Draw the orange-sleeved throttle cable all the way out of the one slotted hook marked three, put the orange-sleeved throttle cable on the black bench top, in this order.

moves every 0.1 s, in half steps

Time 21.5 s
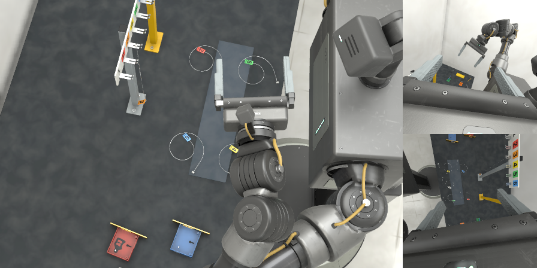C572 R537815446469591471405470509111e607756515 L533779380499507600600491502110e509813269

L500500500500500500460
L492512508496496499460
L476532518491490495460
L460554532485482494460
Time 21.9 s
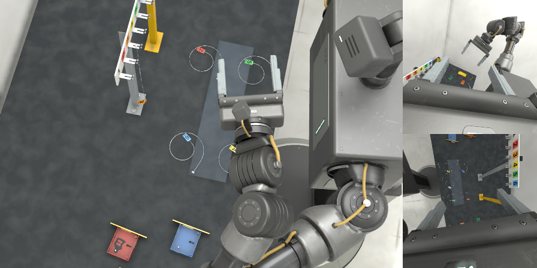C572 R537815446469591471405470509111e607756515 L529783383495511599599489507077e508812271

L447572541481474493468
L439584547477470492500
L436590549476468491500
L439588547477468494500e484454556
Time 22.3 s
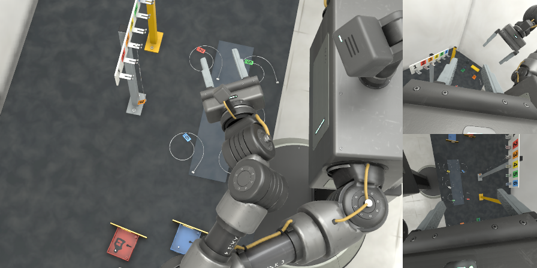C572 R537815446469591471405470509111e607756515 L518798391478525594596486526052e504807280

L440588543477468494500e493442556
L441586541477466494500e498426558
L444586538477466494500e501422569
L444586538479466494500e504422580
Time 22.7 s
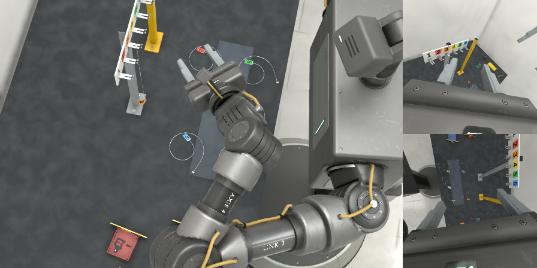C572 R537815446469591471405470509111e607756515 L505818401458542580585488551052e503795292

L444586538479464494500e509418594
L444584536481464495500e514424606
L447586535480464497500e518432619
L449582533481464495500e526440628
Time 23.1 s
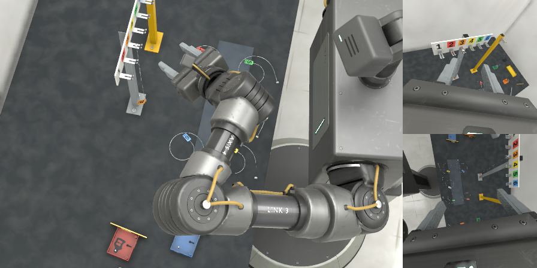C572 R537815446469591471405471509111e607756515 L494836408442554561570494572052e504781312

L452582532481464495500e525458632
L457570527485468496500e523478619
L467556520488474497500e525484596
L480534511494484498500e522486562
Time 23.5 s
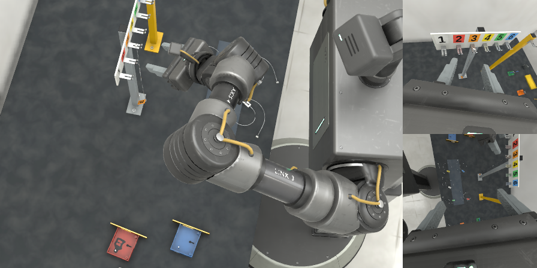C572 R537815447469591471405471509111e607756515 L485849414433561542553499585052e509775336

L493514502498492499500e513492529
L499502498
hold
hold
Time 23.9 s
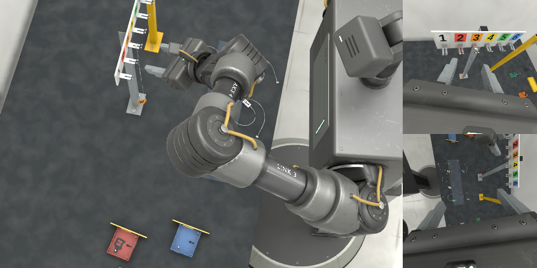C572 R537815446469591471405470509111e607756515 L485850413432561541552500586052e510774339

L494520515497494497474
L486540529495486495500
L475560539496480493500
L464568540496476493500
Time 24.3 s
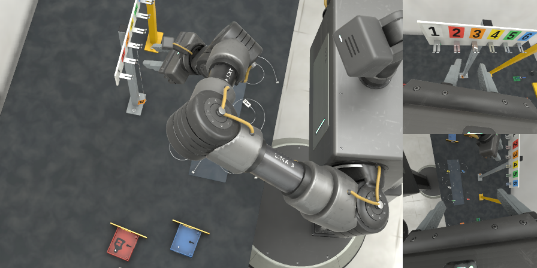C572 R537815446469591471405470509111e607756515 L482857418431564534544500590036e510779348

L460564532497480495500
L461552522497486497500
L468536512
L477524506
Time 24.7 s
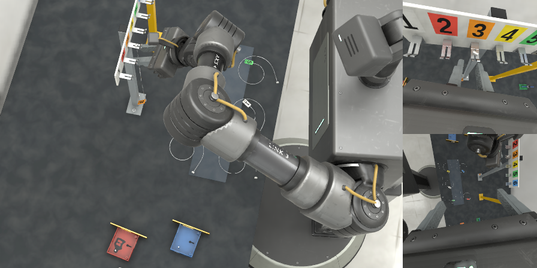C572 R537815446469591471405471509111e607756515 L473869424430567525534501594026e508789358

L489512503
hold
hold
L500498500
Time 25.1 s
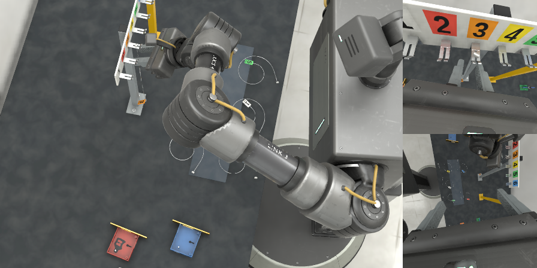C572 R537815446469591471405470509111e607756515 L473870424430567525535501594026e507790358

hold
hold
hold
hold
hold
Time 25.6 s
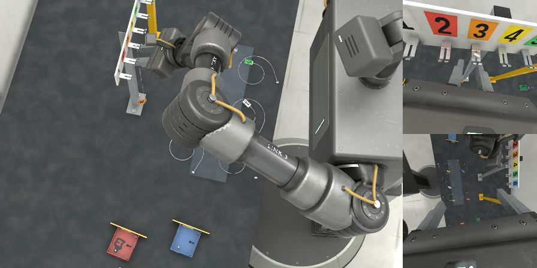C572 R537815446469591471405471509111e607757515 L473870424430567525535501594026e507790358

L501500498500500500474
hold
hold
hold
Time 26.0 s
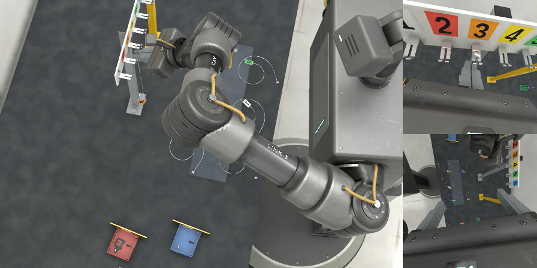C572 R537815446469591471405471509111e607756515 L473870424430567525535501594000e507790357

L500498500
L500492500
L502484501
L504482499
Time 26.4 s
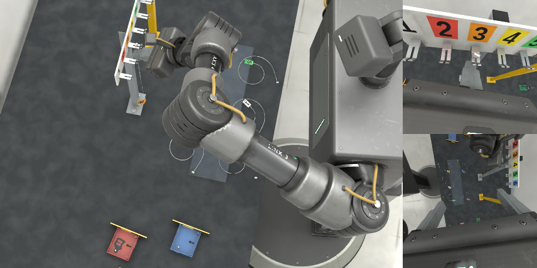C572 R537815446469591471405471509111e607756515 L473868424430567525535501594000e508789357

L509486498
L516490494500502500500
L524494494500506500500
L533496493500512500500
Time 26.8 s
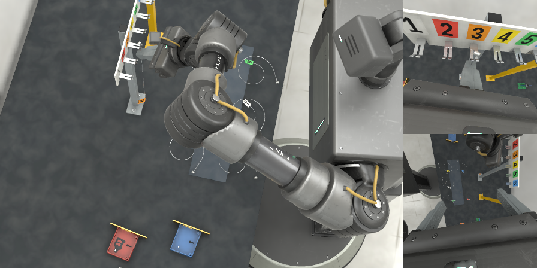C572 R537815446469591471405471509111e607756515 L476866423431567526536501593000e508787356

L538498492501516498500e498484479
L533498493501516498500
L527500493500514500500
L518500497
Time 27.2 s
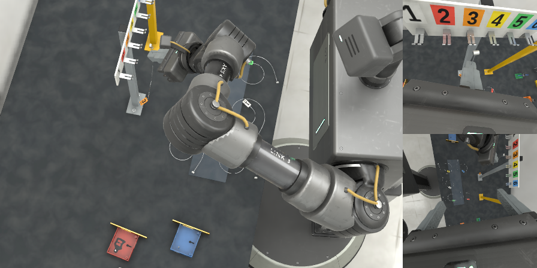C572 R537815446469591471405471509111e607756515 L483866422434567534546501589000e508785353

hold
hold
hold
hold
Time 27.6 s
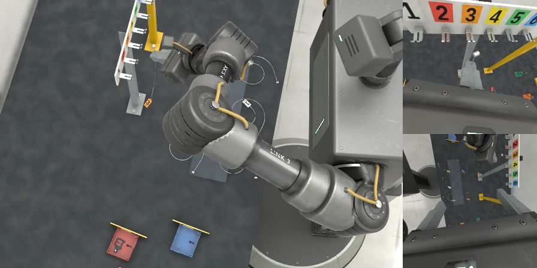C572 R537815446469591471405471509111e607756515 L483866422435567535547501588000e508784352

hold
hold
hold
hold
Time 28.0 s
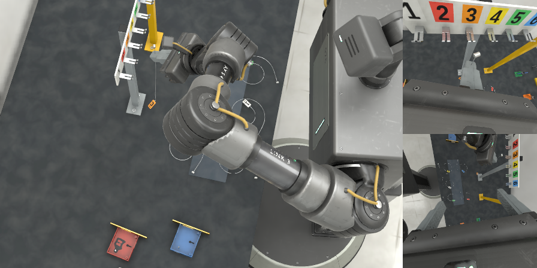C572 R537815446469591471405471509111e607756515 L483866422435567535547501588000e508784352

L504512522500502500500
L510526544500506500500
L517544571500510500500
L520554583500512500500
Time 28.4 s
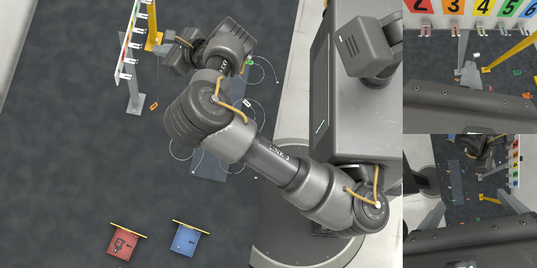C572 R537815446469591471405470509111e607756515 L485869428436567536550501587000e508789359

L522566583500514500500e498572551
L518570569502518501500e482598528
L509564534502518501500e468594489
L501556498502518501500e465570463
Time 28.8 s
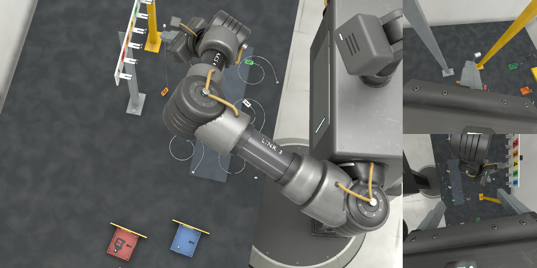C572 R537815447469590471405470509111e607756515 L489884444441567544560501580000e505807365

L491546458500520500500
L485544429500520500500
L481546412501520498500
L481550405501520498500
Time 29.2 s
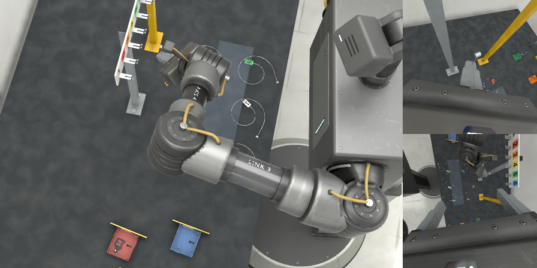C572 R537815446469590471405470509111e607757515 L486894432447568551570501571000e497814347

L480556407501522498500e467544366
L481564412501522498500e478550371
L482570418501522498500e490556379
L483576420500522500500
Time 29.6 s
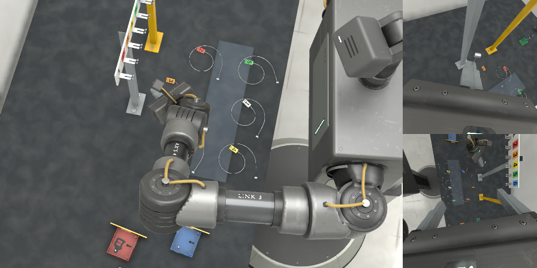C572 R537815446469590471405471509111e607757515 L482907413456568558580500560000e492824321

L486578425500522500500e509576388
L485584427498522499500e518586399
L484584431498522499500e526584408
L486586432498522499500e530580421
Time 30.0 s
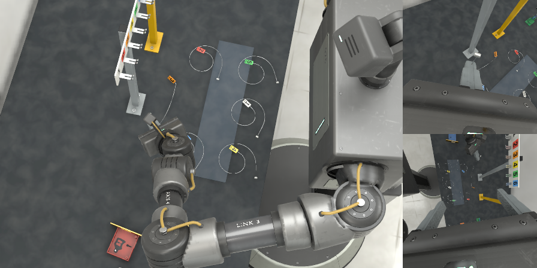C572 R537815446469590471405471509111e607757515 L479924398466569564588500547000e496841300

L487586436501524498500e527558441
L488588440501524498500e527556456
L489586445498522499500e528560466
L490586445498516499500e528558475
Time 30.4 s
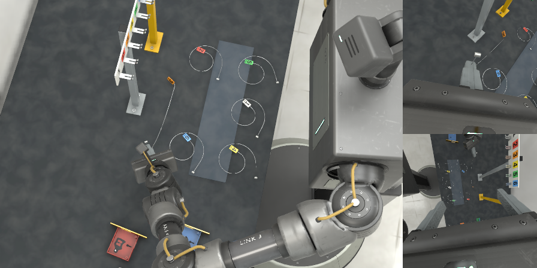C572 R537815446469590471405470509111e607757515 L477942386477570568595500532000e502853290

L489580449500510500500e519544491
L489574451500506500500e518540497
L491566458
L493556465498500499500e521540493
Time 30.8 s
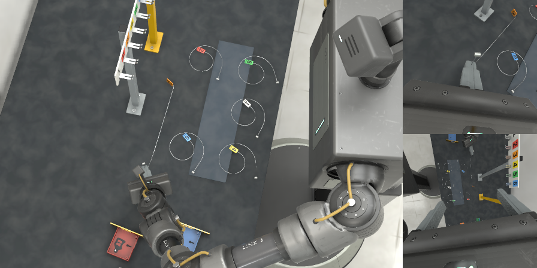C572 R537815446469591471405470509111e607756515 L475958376481570569596500526000e506862289

L495542472e522536489
L496532478
L497516489
hold
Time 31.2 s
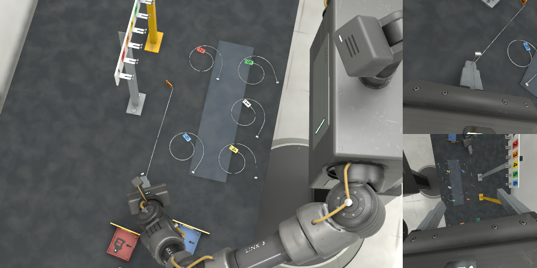C572 R537815446469591471405470509111e607756515 L474965371481570569596499527000e509868288

hold
hold
L500500500
hold
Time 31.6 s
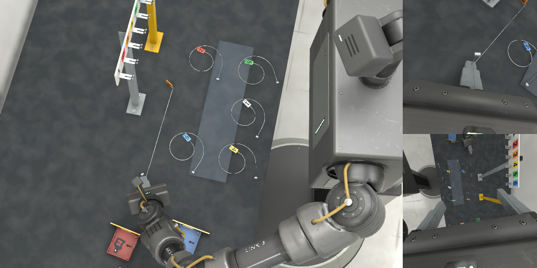C572 R537815446469591471405471509111e607756515 L474965371481570568596500527000e509868288

L499502502
hold
hold
hold
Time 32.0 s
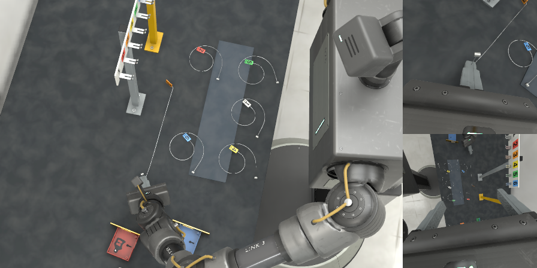C572 R537815446469591471405471509111e607756515 L474965372481570568596500527000e509868288

hold
L501498498500500500540
L501496498500500500540
L500496500500500500540
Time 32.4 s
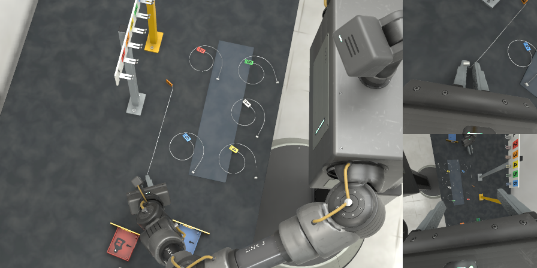C572 R537815446469591471405471509111e607756515 L474964371481570568596500527021e509868288

L500492500500500500540
L502478492500500500527
L504460485498500499500
L507434475496500499500
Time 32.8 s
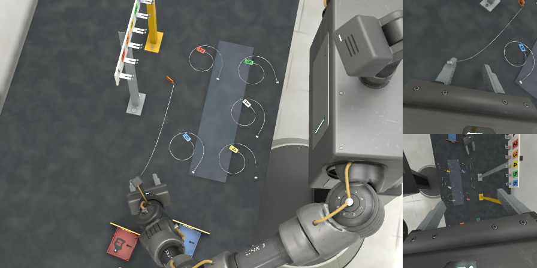C572 R537815446469591471405471509111e607756515 L474959369481571568596500527055e509865285

L509414469496500499500
L508402465496500499500
L509404467496502499500
L508420473496502499500
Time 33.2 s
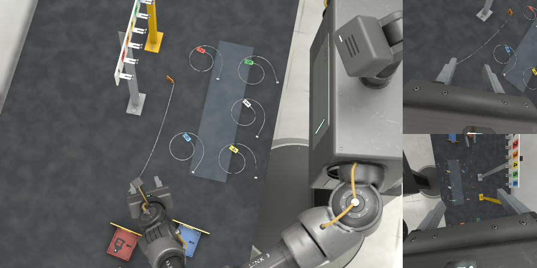C572 R537815446469591471405471509111e607756515 L476939363482573566596500527055e509850274

L505442481
L503470490498500499500
L501490496
hold
